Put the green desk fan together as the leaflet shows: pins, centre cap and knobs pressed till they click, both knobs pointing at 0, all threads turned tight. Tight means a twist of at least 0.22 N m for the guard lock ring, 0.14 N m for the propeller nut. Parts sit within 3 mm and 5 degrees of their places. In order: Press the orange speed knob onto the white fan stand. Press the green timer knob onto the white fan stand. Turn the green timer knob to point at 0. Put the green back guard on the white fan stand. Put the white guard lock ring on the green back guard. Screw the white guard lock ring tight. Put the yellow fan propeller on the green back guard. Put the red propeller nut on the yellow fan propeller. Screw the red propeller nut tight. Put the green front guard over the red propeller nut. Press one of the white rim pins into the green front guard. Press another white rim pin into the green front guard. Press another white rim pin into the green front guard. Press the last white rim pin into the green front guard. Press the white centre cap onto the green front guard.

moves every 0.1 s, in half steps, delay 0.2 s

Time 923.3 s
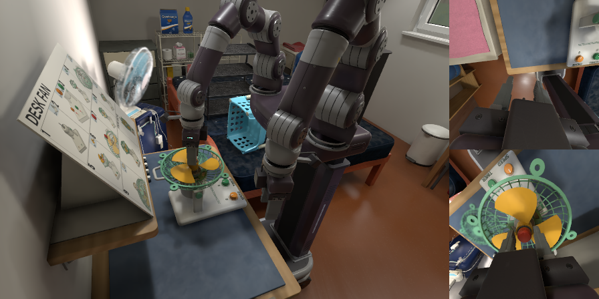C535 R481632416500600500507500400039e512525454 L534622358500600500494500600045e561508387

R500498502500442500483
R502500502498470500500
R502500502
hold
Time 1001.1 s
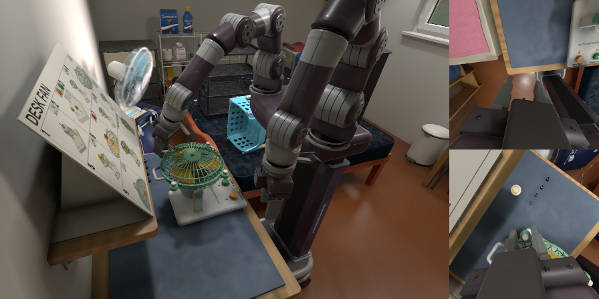C535 R452631428465593514537500593029e512540461 L534622358500600500494500600045e561508387

R490450538504484506500
R484476547504482508505
R471512557504476510500
R461540560503470514520
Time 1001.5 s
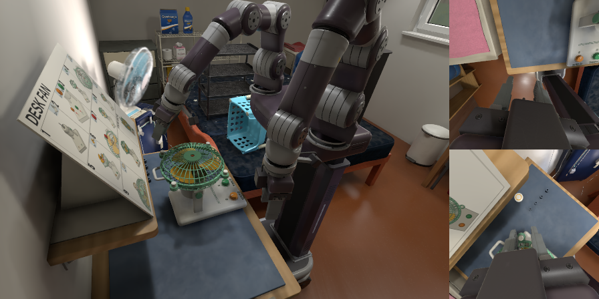C535 R450620434459591511527500596031e516532467 L534622358500600500494500600045e561508387

R452568554501466516500
R444590544501462518509
R441600527499464518500e463584514 Le500498500
R439602511497472514500
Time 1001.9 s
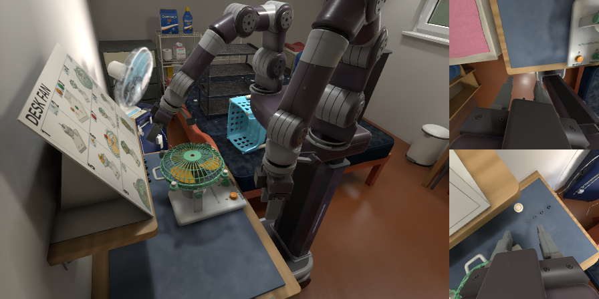C535 R438634446447585500500500600063e513539475 L534622358500600500494500600045e561508387

R438602499498484508500e448602496 Le500498500
R436600489
R437594481
R441584475
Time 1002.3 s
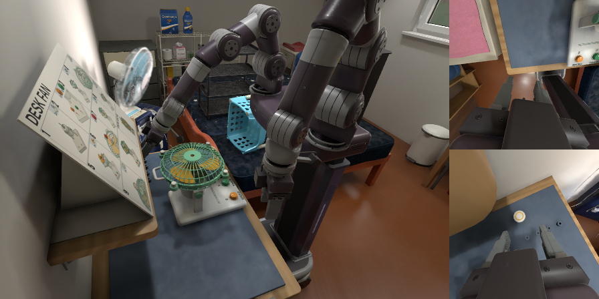C535 R424656447443582492487500599063e501559474 L534622358500600500494500600045e561508387

R451568476
R461552478
R473536483
R482524489
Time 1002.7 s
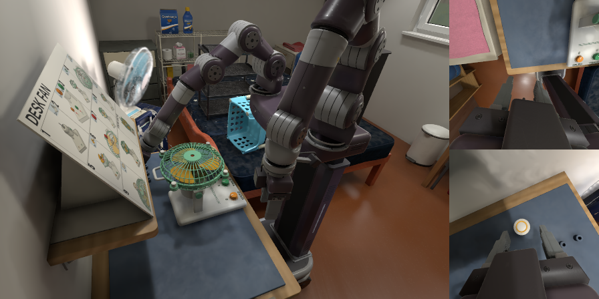C535 R413672442443582492487500599063e491576469 L534622358500600500494500600045e561508387

R490510496
hold
R500498500
hold
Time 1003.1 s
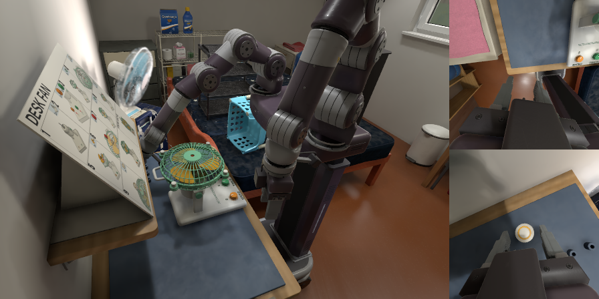C535 R411676441442581492487500599063e489580468 L534622358500600500494500600045e561508387

hold
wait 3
R492512498
R484526497502498502500
R488534497
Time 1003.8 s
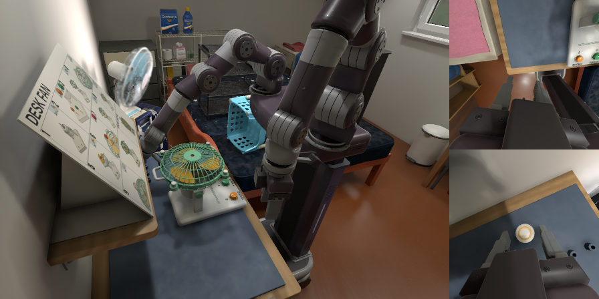C535 R410677440442581492487501599063e488582468 L534622358500600500494500600045e561508387

R494530500
R500516500
R502504502
hold
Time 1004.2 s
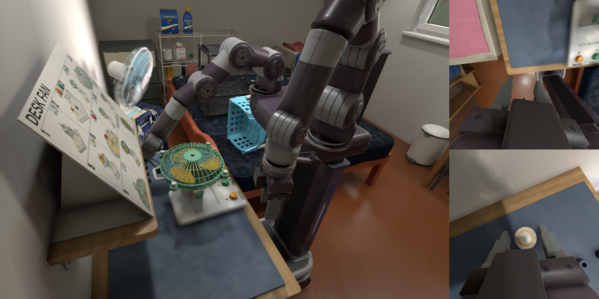C535 R408683440442581492486500599063e487588467 L534622358500600500494500600045e561508387

R502498502500500500460
R502498502500500500460
R500498500498500500460
R502498500498500500490
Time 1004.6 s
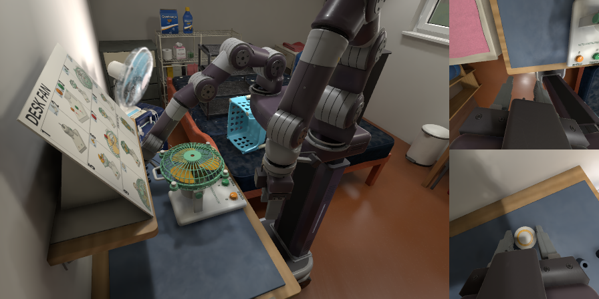C535 R408683440442581492486500599046e487589467 L534622358500600500494500600045e561508387

R502498502500500500490
R502498502500500500490
hold
hold
hold
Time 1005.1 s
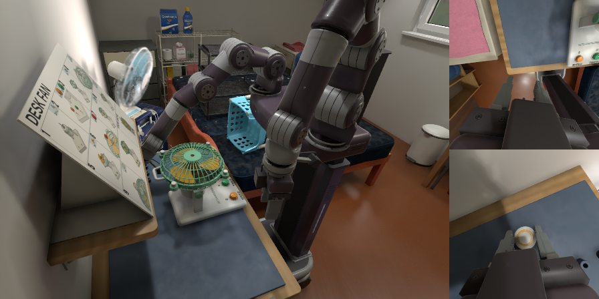C535 R408683440442581492486500599046e487589467 L534622358500600500494500600045e561508387

hold
R504484502
R512468507500500498500
R531454519502502490500
R553444532503502484500
R570428543503504478500
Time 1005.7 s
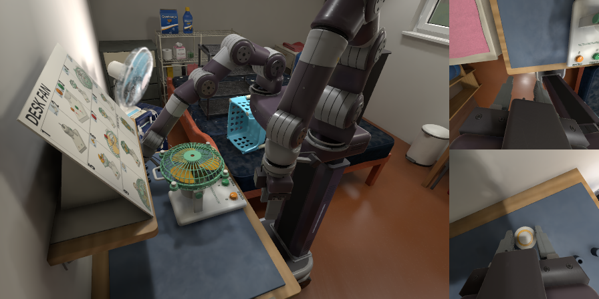C535 R409679440443582492486500599046e487585468 L534622358500600500494500600045e561508387

R584416552503508474500
R590408550503510476500e508354510 Le498502500
R590406544503512480500e520364511 Le500504500
R589404532503516486500e540380508 Le500504500
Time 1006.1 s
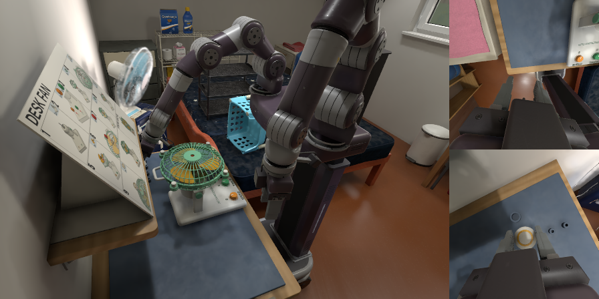C535 R424663449455589495490501599046e489560471 L534622358500600500494500600045e561508387

R589402518502520492500
R586404500502524498500
R583410482502526502500
R580420463502526506500
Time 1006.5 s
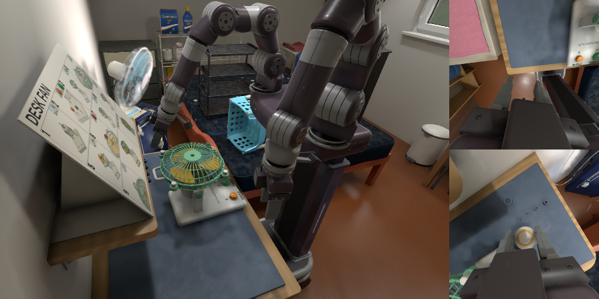C535 R444639454460592502505500600046e504530473 L534622358500600500494500600045e561508387

R576430447502524510500
R573444429503522512500
R572454417505522514500
R568466409505520514500
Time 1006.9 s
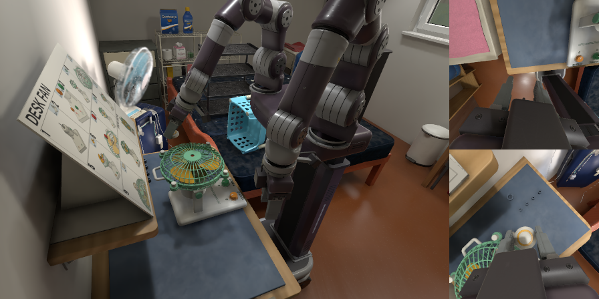C535 R461624443454588511523500597046e521521470 L534622358500600500494500600045e561508387

R564476409503516512500
R556486420501512512500
R545494436502508510500
R530504457502506506500
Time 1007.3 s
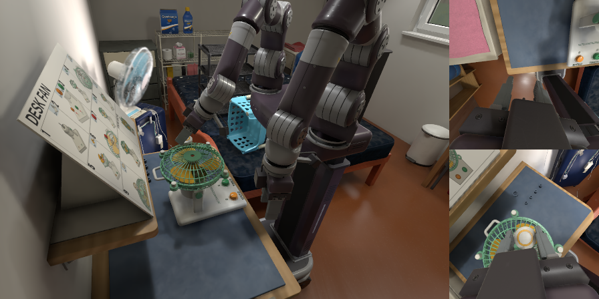C535 R474618426448583519534500594046e527523462 L534622358500600500494500600045e561508387

R517510475
R508508490500502502500
R504502500
hold
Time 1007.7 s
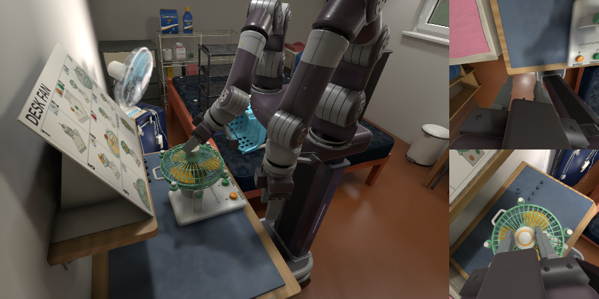C535 R479620417446581523538500593046e530528453 L534622358500600500494500600045e561508387

hold
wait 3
R500500502
R500504500
R500506500
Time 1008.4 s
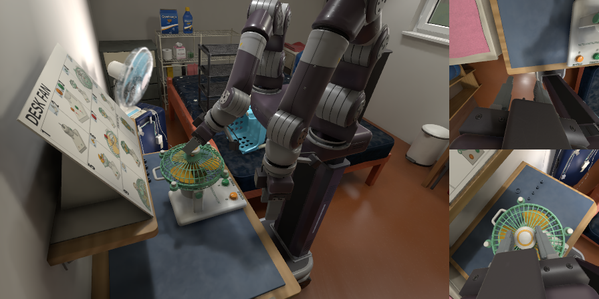C535 R479620417445581523538500593046e530528453 L534622358500600500494500600045e561508387

R502508502
R502508502
R502508502
R502508502
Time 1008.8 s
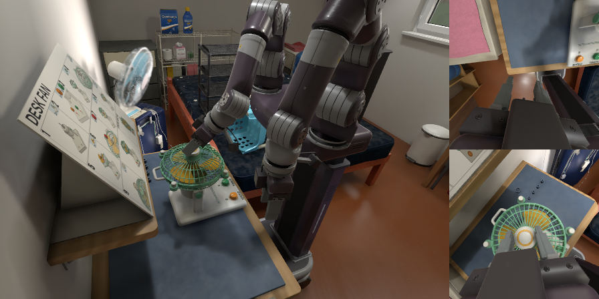C535 R479622417446581523538500592046e530529452 L534622358500600500494500600045e561508387

R500510502
R500510504
R502508504
R502510502
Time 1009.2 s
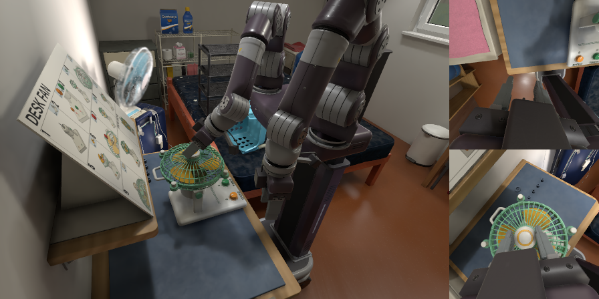C535 R479624416445581523538500592046e530531451 L534622358500600500494500600045e561508387

R502510502
R502512504
hold
hold
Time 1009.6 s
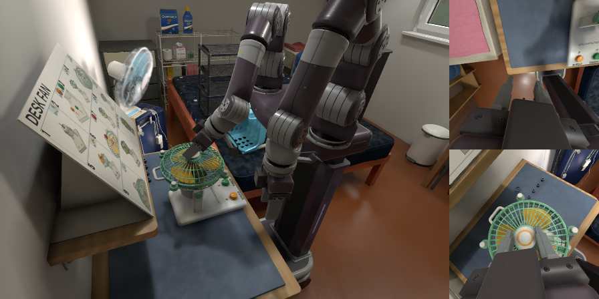C535 R479625416445580523538500592046e530531451 L534622358500600500494500600045e561508387

R500504502
R500500502500500500518
R500498502
hold
hold
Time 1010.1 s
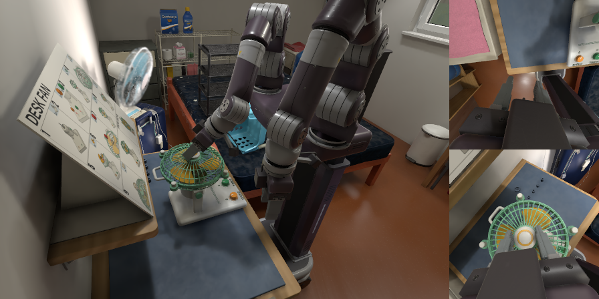C535 R479625416445580523538500592062e530531451 L534622358500600500494500600045e561508387

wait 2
R502482504
R504466510
R507458532
R507456560
